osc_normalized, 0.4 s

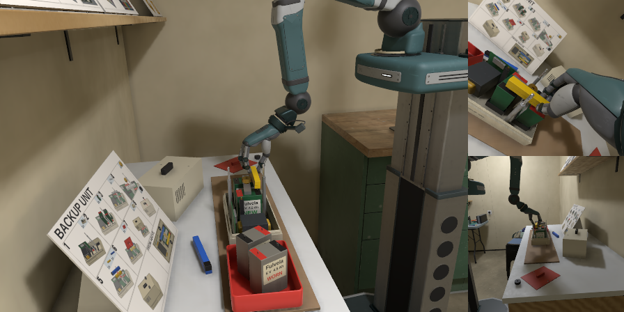R 502 -4 157, 14 6 -99, 98 -14 13, 11, tips 15 35 124, 21 61 125, 5 61 125. Camera 785 1007 587, -20 -92 -35, -97 23 -5

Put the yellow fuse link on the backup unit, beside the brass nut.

[0.004, 0.006, -0.046, 0.006, 0.034, -0.002, 1.00, 0.000, 0.000, 0.000, 0.000, 0.000, 0.000, 0.000, 0.000, 0.000]
